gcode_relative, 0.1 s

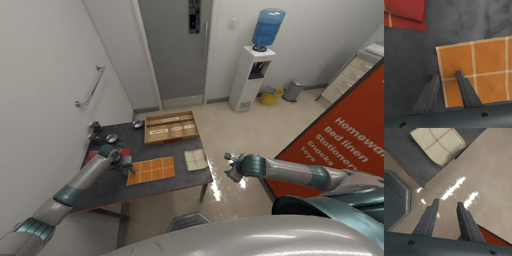R 359 -278 940, 34 0 -94, 60 -77 22, 40. L 510 310 816, -1 -2 -100, 0 -100 2, 39. Base. Head -12 50. Camera 129 -16 1634, 62 -13 -77, -21 -98 0

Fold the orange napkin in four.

T2 G91 G1 X0.0 Y0.2 Z-1.9
